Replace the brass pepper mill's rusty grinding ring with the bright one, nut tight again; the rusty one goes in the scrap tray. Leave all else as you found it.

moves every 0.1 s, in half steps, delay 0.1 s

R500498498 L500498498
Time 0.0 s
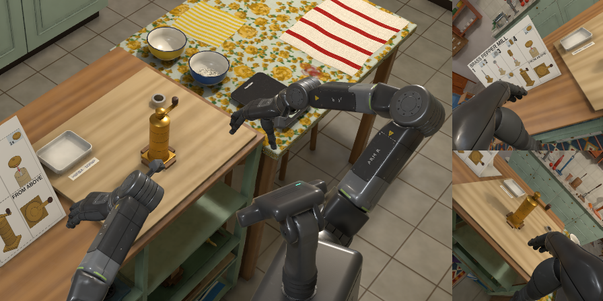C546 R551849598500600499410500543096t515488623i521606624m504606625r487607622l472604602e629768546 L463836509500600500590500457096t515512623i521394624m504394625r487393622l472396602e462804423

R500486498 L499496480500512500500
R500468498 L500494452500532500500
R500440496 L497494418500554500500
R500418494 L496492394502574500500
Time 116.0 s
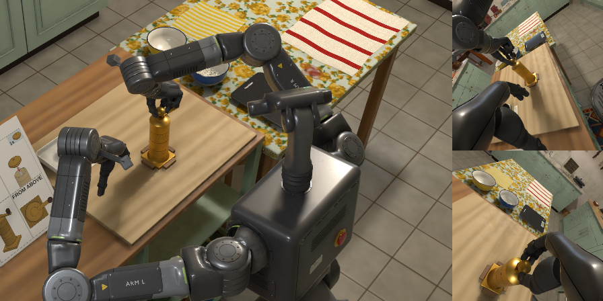C546 R489843612500600500564500577018t515530624i524564626m506563625r490542556l478542551e545783612 L465834545501600500460500408093t515507625i524399625m506398626r490460566l479461559e450826458

hold
hold
R496496500
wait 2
R496498500500504500500t501510497i499494498m500496498r500501500
R496498500500498500500t500503499i500498499m500499499
R496498500500458500500t500499500i500501500m500501500r500499500e535476517
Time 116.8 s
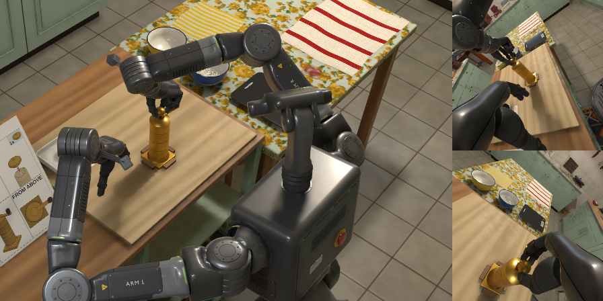C546 R489842612500600500564500577019t515530624i524564626m506564625r490543556l478542551e544783612 L465834545501600500460500408093t515507625i524399625m506398626r490460566l479461559e450826458

R498496500500414500500t500499500i500501500m500501500r500499500
R498498500500392498500t500498500i500502500m500501500
R498502498500386498500t500498500i500503500m500502500e587486558
R496504498500384500500t500495500i500504500m500504500r500500501l500499501
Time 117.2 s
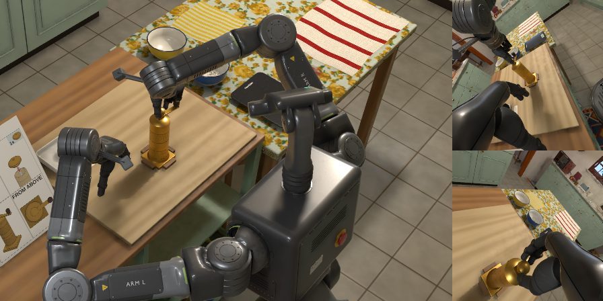C546 R489842612500600500509500600023t515528624i524566626m505565625r490542556l478542551e553779617 L465834545501600500460500408093t515507625i524399625m506398626r490460566l479461559e450826458

R498502500500386500500t500496500m500504500r500498503
R498502500500388500500t500498500m501502500r500499506l501498505e603528570
R498502500500388500500l501499503
R498502500500392500500r500500503l501498504
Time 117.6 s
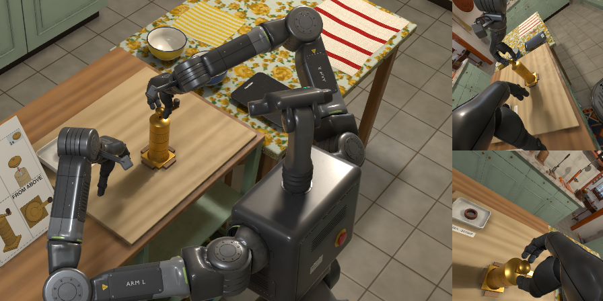C546 R489842612500600500440500580031t515524625i524570626m506569625r490540559l478540553e570782630 L465834545501600500460500408093t515507625i524399625m506398626r490460566l479461559e450826458

R498502502500400498500r500500502l500499504e576554549
R496504502498402498500r500500502
R496502502498408500500r500500502
R496504502498408500500r500500502l500500502e523568529
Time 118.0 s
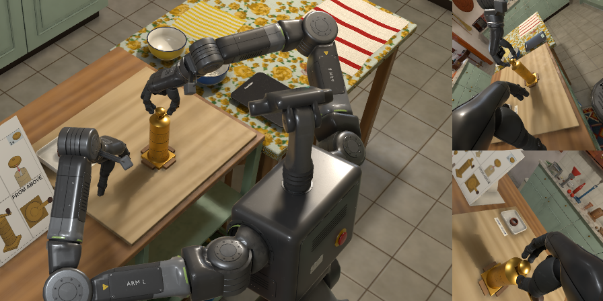C546 R490842612501600501400501509030t515524625i524570626m506569625r490540564l478539558e583792640 L465834545501600500460500408093t515507625i524399625m506398626r490460566l479461559e450826457

R494502502498406500500r500500502e497592526
R494504502500402498500e471598519
R496504502500396498500
R498502500500390498500
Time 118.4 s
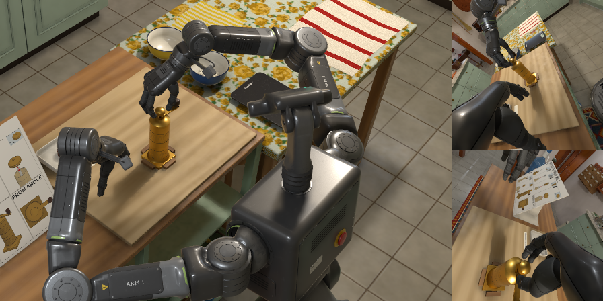C546 R489842612500600501413501451030t515524625i524570626m506569625r490540566l478539560e580809644 L465834545501600500460500408093t515507625i524399625m506398626r490460566l479461559e449827458

R496504500500384498500
R494502500500388498500e419500467
R494502500498426498500
hold
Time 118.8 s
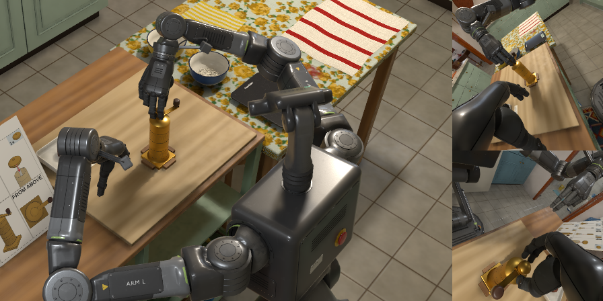C546 R489842612500600500481500402030t515524625i524570626m506569625r490540566l478539560e563815639 L465834545501600500460500408093t515507625i524399625m506398626r490460566l479461559e450826457

R498502500502494500500
R498502500502500500500
R496502500
hold
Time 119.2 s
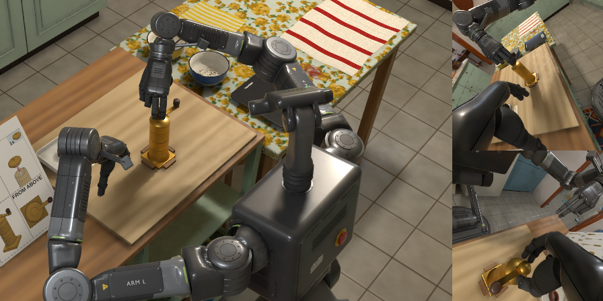C546 R490842612500600500488500401030t515524625i524570626m506569625r490540566l478539560e560814637 L465834545501600500460500408093t515507625i524399625m506398626r490460566l479461559e450826457

hold
R494504500
hold
hold
hold
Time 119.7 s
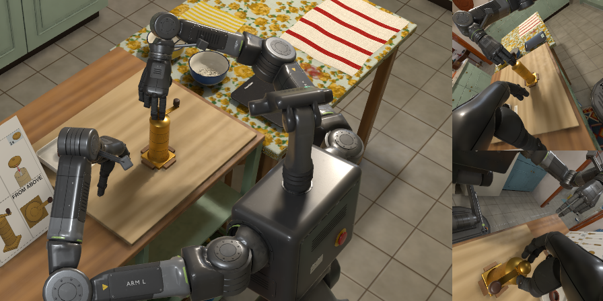C546 R489842612500600500487500401030t515524625i524570626m506569625r490540566l478539560e559814637 L465834545501600500460500408093t515507625i524399625m506398626r490460566l479461559e450826457

R498502500500496500500t500506500i500494500m500495500
R498502500500494500500t500511500i500489500m500489500
R496502500500492500500t500505499i499497499m500498499l501500499
R496500500500500500500t501509497i499497498m500497498r500500498l501501498
R496502502500542500500t501514496i499496498m499495497r500500497l501500497e551494526
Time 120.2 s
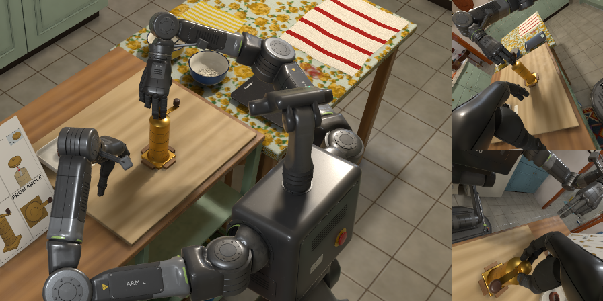C546 R489842612500600500491500400020t515529625i524563626m507564626r490540566l478539560e559814637 L465834545501600500460500408093t515507625i524399625m506398626r490460566l479461559e450826457

R496500500500588500500t501514496l501500497
R498498500500612500500t500508498i499497500m500496499r500500497l501500497
R498500498500612502500t500508498i499496499m500495498r500500497e603474530
R496500498500606502500t500509497i499495498m500494497l500500498e589456516
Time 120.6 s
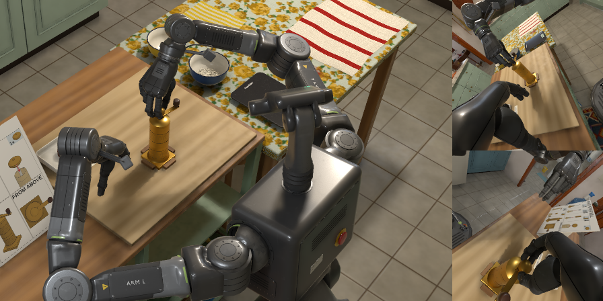C546 R490842612501600501443501418019t515531624i524564625m506565625r491540563l479539556e571813642 L465834545501600500460500408093t515507625i524399625m506398626r490460566l479461559e450826457

R496498498498602502500t501511497i499494498m500493497r499500497l500500498
R496498500498596502500l500500498e552452498
R496498500500594502500t501512497r500501497l500501498
R496498498500594500500l500501498
